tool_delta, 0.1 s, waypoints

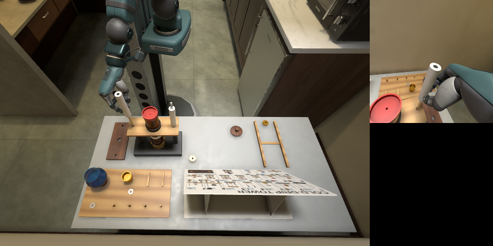R -215 496 373, 26 92 -28, -71 -1 -71, 3, tips 15 34 123, 16 59 125, 7 45 63. Base. Camera 787, 0 85 53, 100 1 0

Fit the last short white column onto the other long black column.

R499500506500500500497t503506498i502491496m500500500 B500500500
